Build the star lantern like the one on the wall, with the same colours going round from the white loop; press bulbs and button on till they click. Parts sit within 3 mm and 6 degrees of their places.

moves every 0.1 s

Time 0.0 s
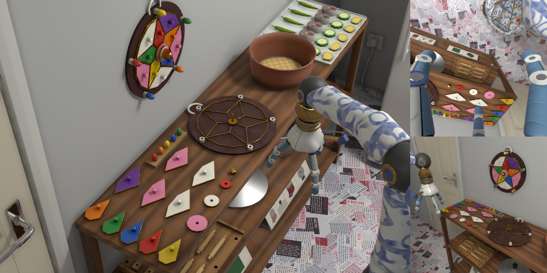C543 R558781525500600501434501425142t500418647i571541647m429541647e592707452

hold
B502499500
B507496500
B514491500
B521486500
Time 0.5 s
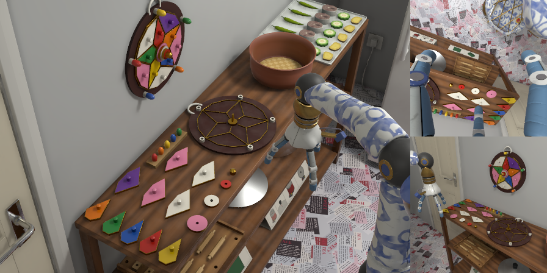C543 R557781530500600501434501425142t500418647i571541647m429541647e591707455

B528483500
B533480501
B538477501
B542474500
B545472500
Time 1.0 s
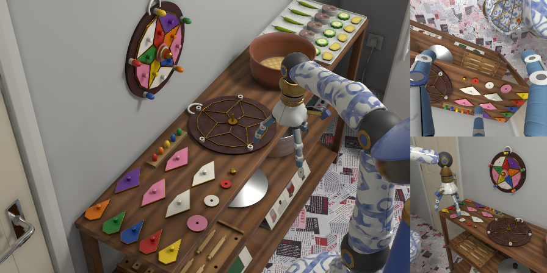C543 R550781552500600501434501425142t500418647i571541647m429541647e585707476

B546471501
B546471501
B546471500
B545473500
B542475500
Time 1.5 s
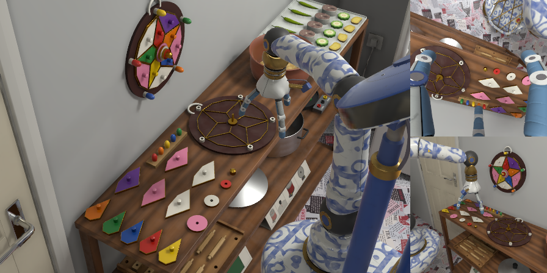C543 R542781580500600501434501425142t500418647i571541647m429541647e576707504

B538477501
B533479501
B527482500
B521486500
B515491500
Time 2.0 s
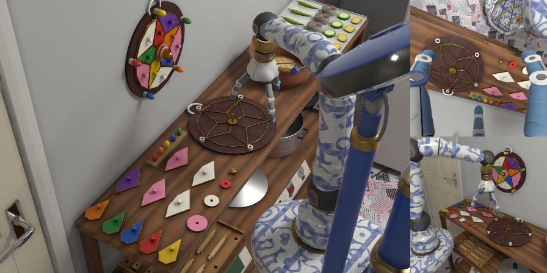C543 R537781597500600501434501425142t500418647i571541647m429541647e571707523

B508496500
hold
hold
hold
hold
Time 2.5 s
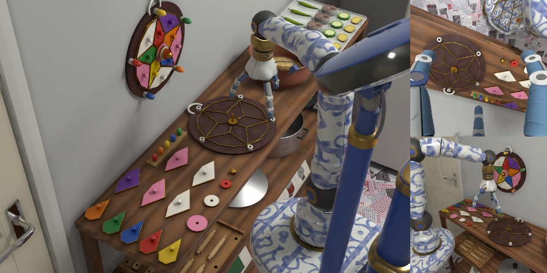C543 R536781598500600501434501425142t500418647i571541647m429541647e570707525

R497501497
R494502493
R489504486500503500500
R483507480500508500500t500503500i498499500m502499500
R477509473500513500500t500508500i493496500m507496500
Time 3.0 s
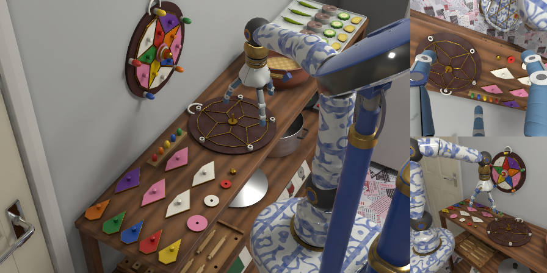C543 R530784591500600501428501431142t500420647i570540647m430540647e570707522

R472511467500518500500t500512500i490494500m510494500
R470512464499523500500t500511500i491495500m509495500
R469513463499526500500t500508500i491495500m509495500
R468513463500529500500t500506500i491495500m509495500
R468513463500531500500t500505500i491495500m509495500
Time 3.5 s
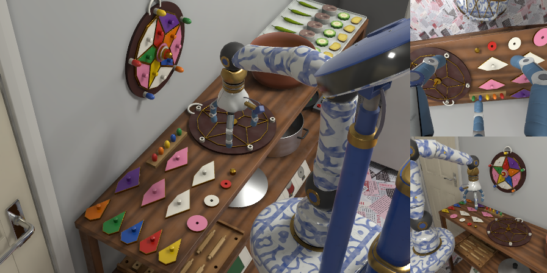C543 R513791572501600501405501470112t500435647i555532647m445532647e570706518

R468514463499533501500t500505500i491495500m509495500
R469515463499535501500t500506500i491495500m509495500
R469515464499535500500t500507500i491494500m509495500
R469515464500536500500t500508500i491494500m510494500
R469515464500537501500t500508500i490494500m510494500
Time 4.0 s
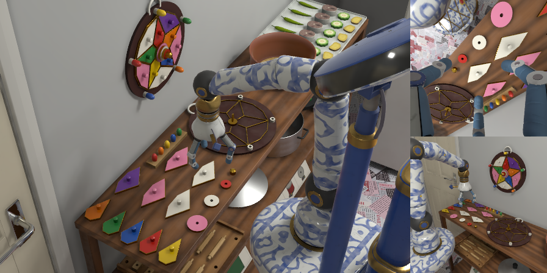C543 R496799552501600501406501534086t500444647i542524647m458524647e565707520

R469515465500536501500t500508500i490494500m510494500
R469516464499536501500t500508500i489494500m510494500
R469517465499535501500t500509500i489494500m511494500
R470518465500534501500t500511500i489494500m511494500
R469518465500533500500t500512500i488494500m511493500
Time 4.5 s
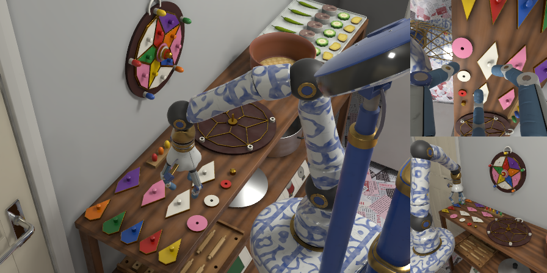C543 R480808532501600500446500584053t500458647i527516647m473516647e553709524

R469519465500532500500t500513499i488493499m511493499
R469520465500529501500t500513499i494497499m506497499
R470521466500526501500t500513500i495497500m506497500
R472520469500523501500t500512500i497498500
R476518474500518501500t500502499i495497498m504497498
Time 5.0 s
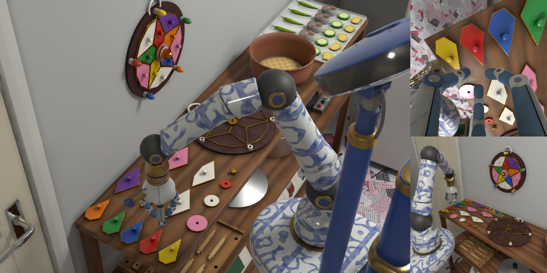C543 R464819514501600500492500600026t500477647i517510647m483510647e535716523

R482514480500512501500t500511495i483490491m517490491
R487510487500508501500t500503500i500499500m501500500
R492506492500504501500t500509497i492495496m509495496
R497503497t500513495i487493492m513492492
Rt500497501i505503502m495503502
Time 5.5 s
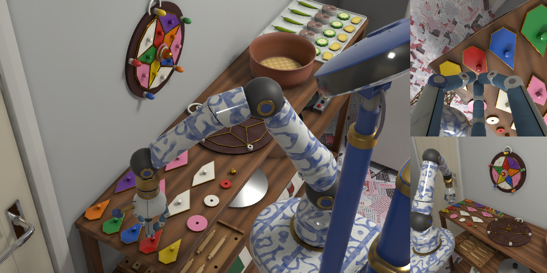C543 R459823509500600500502500600000t500489642i506502641m494502641e528720521

Rt500494504i510506505m490506505
hold
R500501500
R499506500
R498512501500501500500
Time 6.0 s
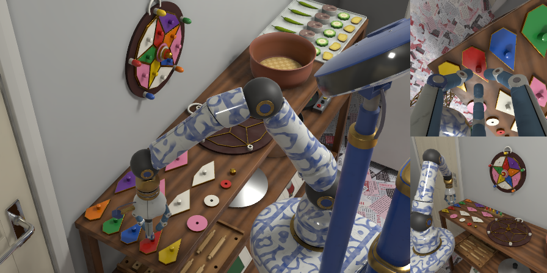C543 R459825509500600500502500600022t500480647i516509646m484509647e528720521

R498517501
R499518500t500504500i498499500m502499500
R500515500t500506500i496498500m504497500
R501510500
R500505500t500506500i496498500m505497500
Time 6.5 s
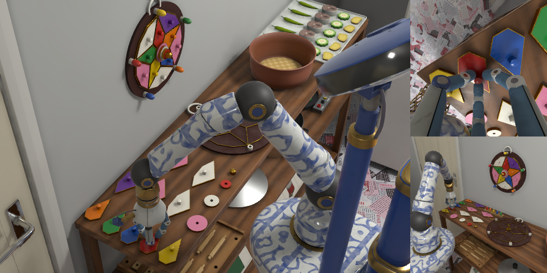C543 R458832509500600500503500600014t500486647i513508647m487507647e524723521

Rt500505500i496498500m505498500
R500502500t500503500i496498500m501500500
Rt500500499i496497500
Rt500503499i499499499m503498499
Rt500508497i493496496m509494496
R500501500t500513494i488493492m515492492
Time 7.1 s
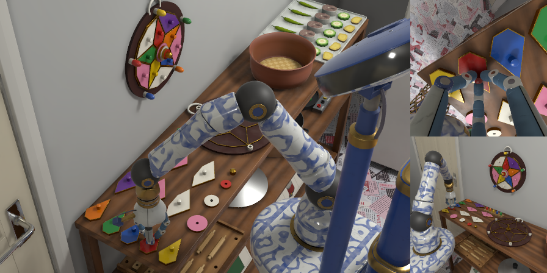C543 R458832509500600500503500600009t500488647i511506647m488507647e524723521

R500495500t500515492i484491490m518489489
R500485502500499500500
R503471510500497500500
R508463521500494500500t500511494i487493492m515490491
R514469540500489500500t500510495i488494493m513491492
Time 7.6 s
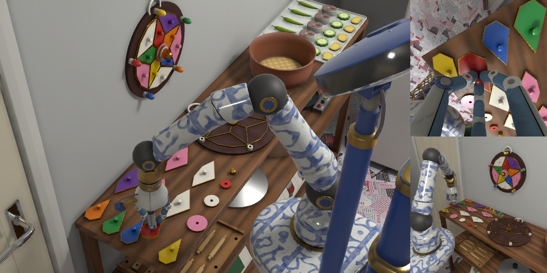C543 R460822513500600500498500600007t500490647i510505646m489507647e530719522

R518481555500485500500t500511494i487493492m515490491
R520491563500482500500t500513493i485492491m517489489
R522497565500479499500i484492490m517488489
R522500564500477499500e514499524
R522501564500475500500
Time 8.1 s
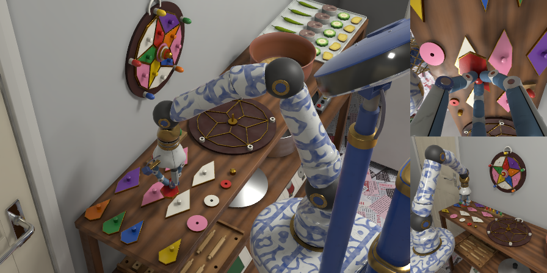C543 R472817549500600500460500591007t500490647i510505646m489507647e541715533

R522500565500474500500
R521500563500473500500
R521500565501472500500
R522500565501473500500
R522500565501473500500
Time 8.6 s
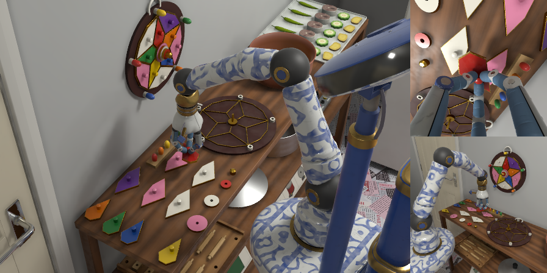C543 R484817584500600499421500561007t500490647i510505646m489507647e546717546

R522500564500473500500
R521500563500475501500
R521500564501476501500
R521500564501477500500
R521501563501480500500
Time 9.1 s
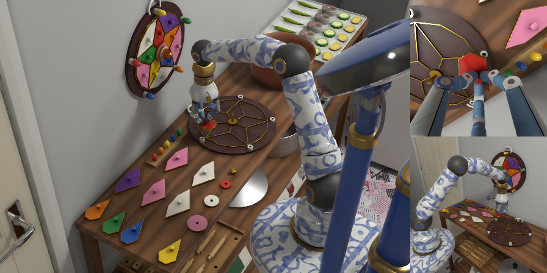C543 R496817619500600499402500520007t500490647i510505646m489507647e550726564

R519503558501483500500
R517503551501487500500
R512503536501491500500
R508502522501495500500
R503501510t500511495i487494493m515489491
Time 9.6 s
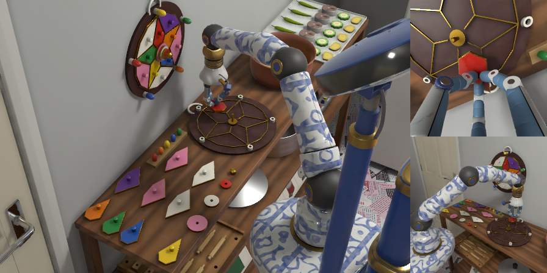C543 R503818639500600499400500503007t500490647i510505646m489507647e551738577

Rt500509495i489496494m512490492
hold
Rt500509495m513490492
Rm513491492
hold
R502504499501500500500
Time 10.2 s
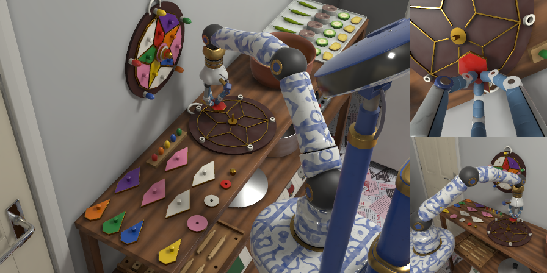C543 R503818640500600500400500503007t500489647i510506646m488507647e551738577

R506513497501500499500
R507518497501500499500t499510495i488495493m514490491e506499502
R505520498
R503517499
R500512499
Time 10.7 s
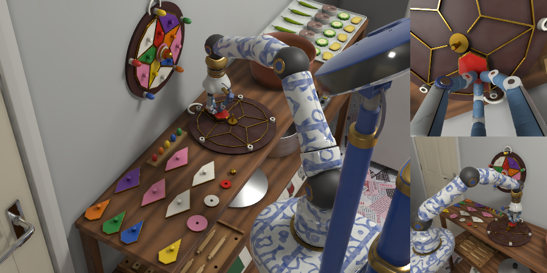C543 R506827639501600501400501502007t500489647i510506646m489507647e553738578

R500508500
R500506500
Rt500505498i494498497m507495496
R500500500t500501500i499500500m500500501
R500499500t500499500i501500500m499501500
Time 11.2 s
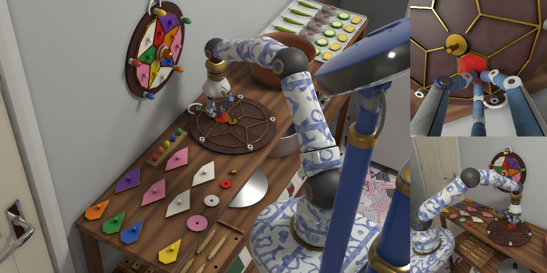C543 R505829639501600501400501502008t500489647i510506646m488507647e552739578

Rt500498500i501501500m498501500
R500499500t500498499i502501499
R500498500t500497499i502502499m498501499
R500497500t500495500i505503500m496502500
Rt500495500m497502500
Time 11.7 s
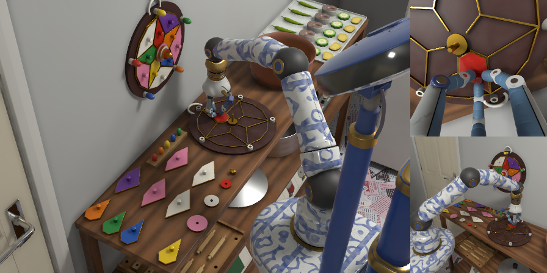C543 R505829639501600501400501502016t500484646i513508646m485508647e552739578

Rm498501500
hold
hold
R500493500
R498486498500501500500
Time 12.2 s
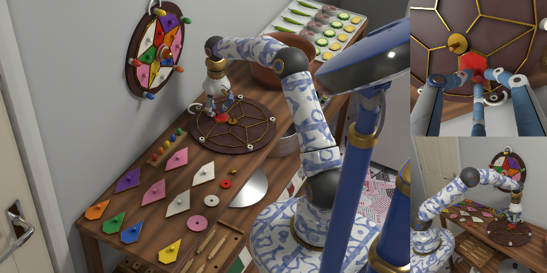C543 R505827639501600501400501503022t500481647i516510646m484509647e552738578

R491480485500503500500
R481480471500507500500
R473485458500512500500
R467492450500515499500
R465497446500519499500
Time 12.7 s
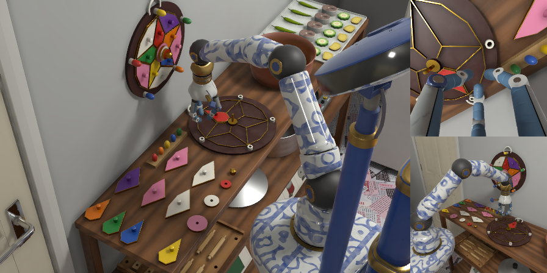C543 R494819622502600502402501519022t500481647i516510646m484509647e548730568

R464499445499522500500
R464499445499523501500
R465500445499525500500
R465500446499526500500
R464500446499527500500
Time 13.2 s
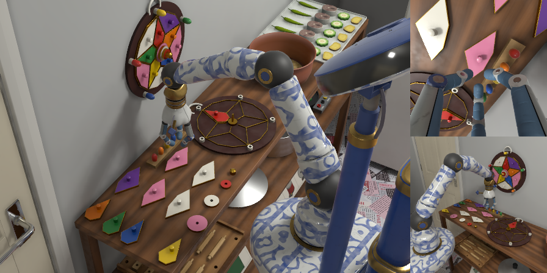C543 R473819589502600500422501563022t500481647i516510646m484509647e538725554

R465500446500527500500
R465500446500527501500
R465499446500526501500e482503481
R465499446500526500500
R465500446500525500500
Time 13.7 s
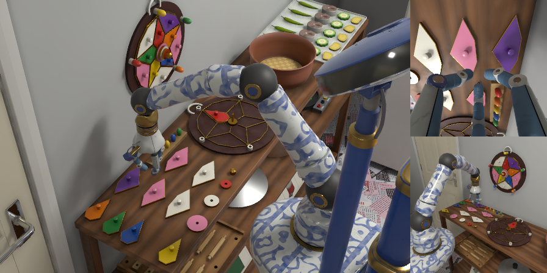C543 R454819560501600500461500592022t500481647i516510646m484509647e527726542

R464500445500524501500
R464500445500522501500
R465501447500520501500
R468502451500517500500
R473503459500513501500
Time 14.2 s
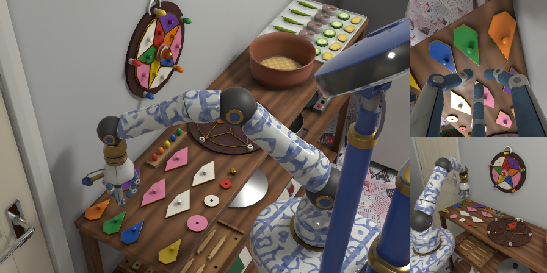C543 R435820532501600500497500600022t500481647i516510646m484509647e514733529

R481503471500508501500
R489501482499504501500
R495500492
hold
R500500500500500500500
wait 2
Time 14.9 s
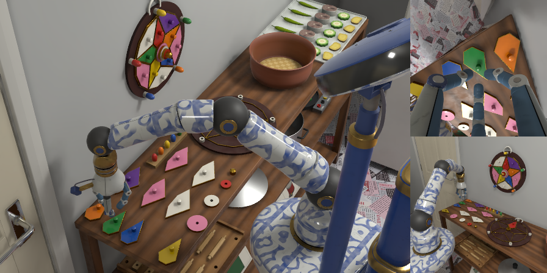C543 R431820525500600500503500600022t500481647i516510646m484509647e509737524

R501511501
R502522502
R502525502
R501521501t500503500i498499500m502499500
R500515500t500505500i496498500m504498500
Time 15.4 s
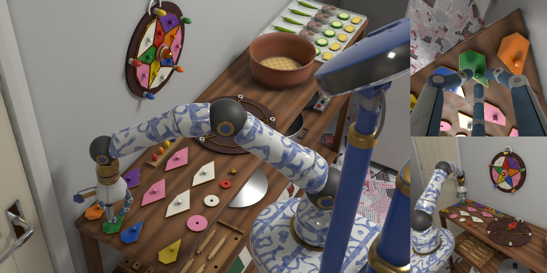C543 R431830526500600500503500600021t500481647i516510646m484509647e508740525

R500510500
R501505500t500505500i496497500m504497500
Rt500505500i496497500m504497500
Rt500499500i496498500m504497500
Rt500499500i496498500m499500500
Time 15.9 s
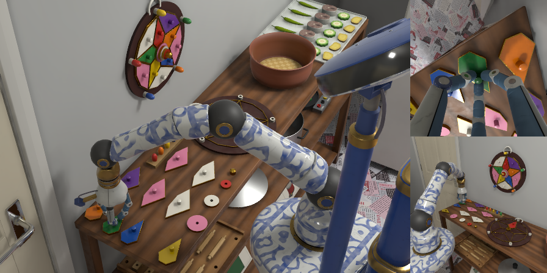C543 R431832526500600500503500600010t500486647i511506647m489507647e507740525

Rt500504498i497498498m503498498
Rt500510496i492496495m509495495
R500501500t500515493i487493491m516492491
R500494500t500515493i485491490m517490490
R501484502500499500500t500513493
R508470509500494500500
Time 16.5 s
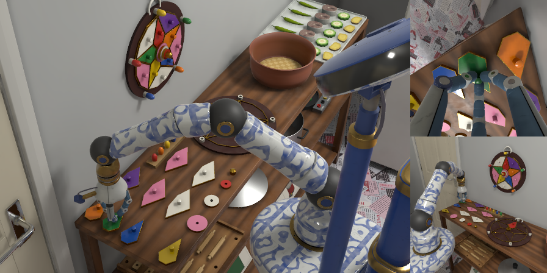C543 R432828526500600500501500600007t500488646i510506646m490507646e508739525

R516462519500487500500m515489490
R528468535500475500500
R538481548500465500500
R542492553500458500500
R543497553500454500500e533484531
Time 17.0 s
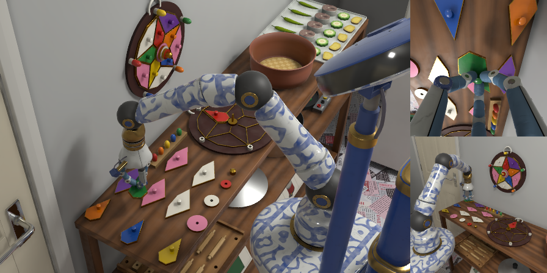C543 R449816548499600500446499584007t500488646i510506646m490507646e523726535

R541500551500452500500
R540500551500451500500
R539500549500450499500
R537499547500450499500
R536500546500451500500
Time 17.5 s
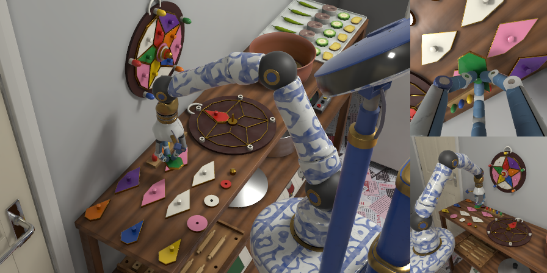C543 R470816575500600500400500508007t500488646i509506646m490507646e539721548

R538500547500451500500
R539499549500450500500
R540500550500450500500
R541500552501452500500i486491491m515488490
R542501553501455500500
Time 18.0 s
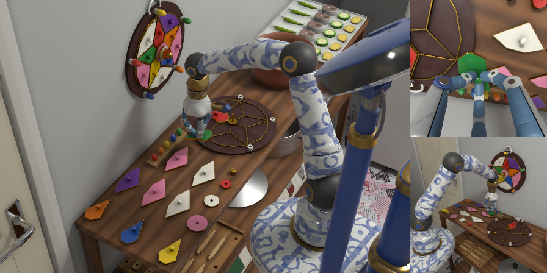C543 R492816602500600500432500427007t500488646i509506646m490507646e554722560

R540501549500462500500
R535502544500470500500
R525502532501480500500
R516502519501489500500
R507500508
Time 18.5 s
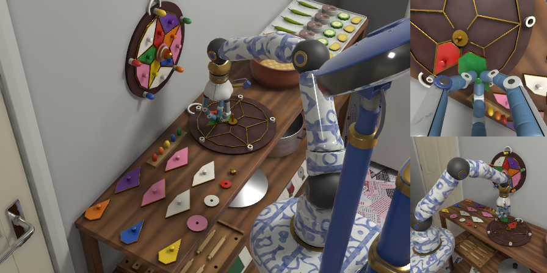C543 R507817619500600499466499406007t500488646i509505646m490507646e563726569

hold
hold
hold
R500510500501500500500
R501520500502501501500
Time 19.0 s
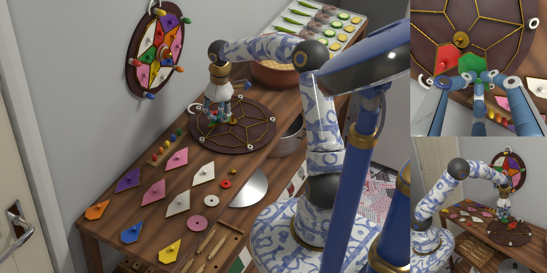C543 R507820620500600501466500406007t500488646i509505646m490507646e563727569

R501522500502501501500e502505506
R501519499
R501515500
R500510500
R500506500m514487490
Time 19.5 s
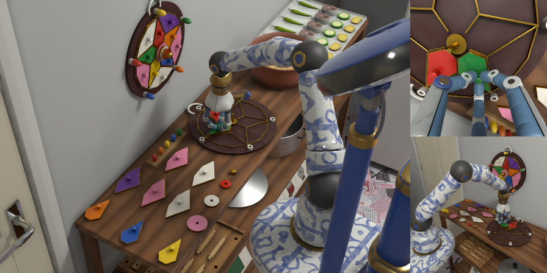C543 R507829620499600502466502406007t500488646i509505646m490507646e563729572

R500504500t500510495i489494494m511490493
Rt500503499i496498498m504497498
Rt500499500i501500500m500501500
R500499500t500499500i501501500m499501500
R500498500t500498500i502501500m499501500
Rt500498499m498501499
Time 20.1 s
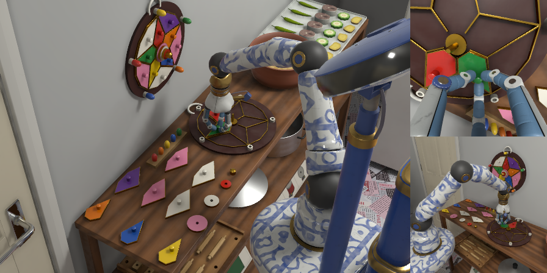C543 R507829620499600502466502406012t500486647i511507646m488508647e563729572

R500497500t500495500i504502500m496502500
Rt500496500i504502500m496502500
Ri504502500
hold
hold
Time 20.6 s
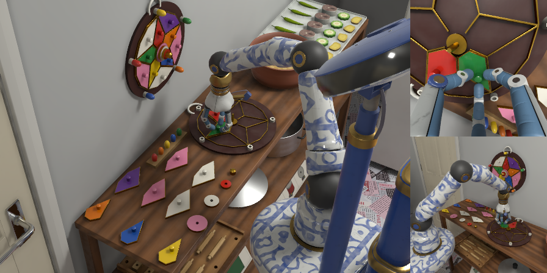C543 R507829620499600502466502406021t500481647i515509646m484510647e563729572

R500493499
R499485496
R495480483500499500500
R490480466500497500500
R486485450500494500500
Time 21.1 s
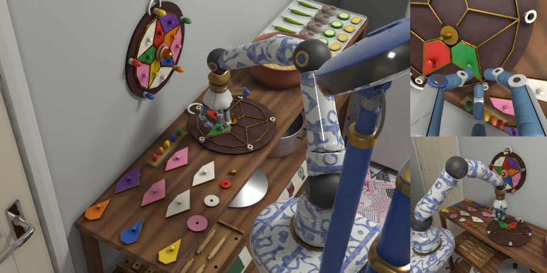C543 R505821612499600503468502405021t500481647i516509646m484510647e564724565

R483492441499492499500
R482497437499490499500
R481499436499489500500
R482499436499489500500
R482500436499488499500
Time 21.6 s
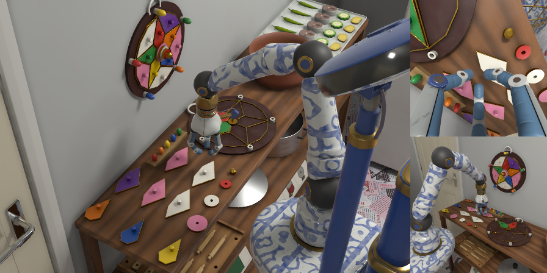C543 R495819579499600502485502401021t500481647i516509646m484510647e560715550

R481500436499487499500
R481500437498487500500
R481500436498487500500
R481500437499487500500
R481500437499488500500
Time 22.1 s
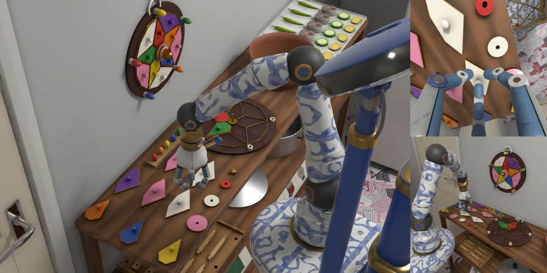C543 R485819544500600502509502400021t500481647i516509646m484510647e554713542

R482500437499488500500
R482500437499489500500e476507497
R481500438499490500500
R483502444499492500500
R486503451499494500500
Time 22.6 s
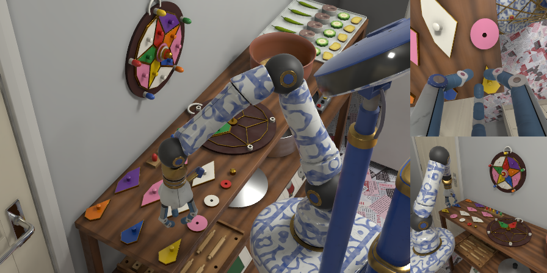C543 R475820511500600501528501404021t500481647i516509646m484510647e540717538

R490502465499496500500
R494501480
R497501491
hold
hold
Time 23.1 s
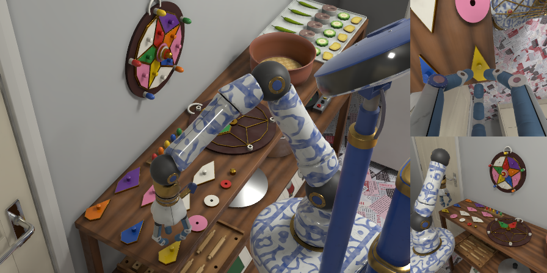C543 R472820500500600501532500405021t500481647i516509646m484510647e534720536

hold
R501511499
R501522498
R501525499
R501521500t500503500i498499501m502498500
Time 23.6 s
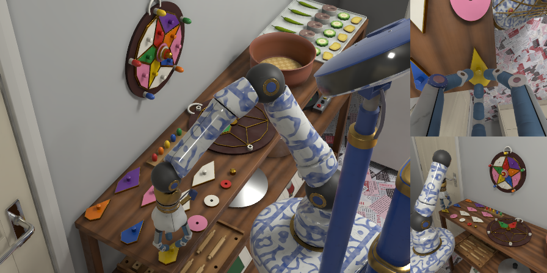C543 R472828500500600500532500405021t500481647i516509646m484510647e530722536

R500515500t500505500i497498501m504497500
R500510500t500505500i496498500
R500506500t500505500i495497500m505497500
Rt500505500i495497500m505497500
R501501500t500501500i498499500
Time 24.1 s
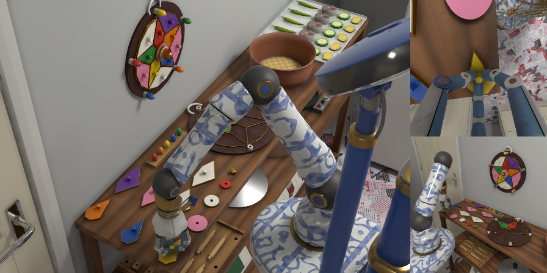C543 R472832500500600500532500405011t500487647i512507647m488507647e528723536

Rt500499500i500500499
Rt500506497i493496496m506497496
Rt500511494i487492492m512494492
R500500501t500515492i482490489m516491489
R500493500
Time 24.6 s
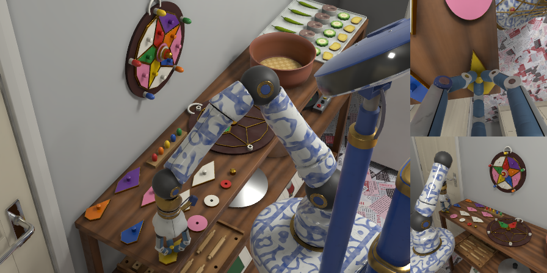C543 R472832500500600500532500405007t500489646i511506646m490506646e528723536

R501484502t500513494
R505471511500504500500i484490490
R510462522500510500500
R519469540500518500500
R525481555500525499500
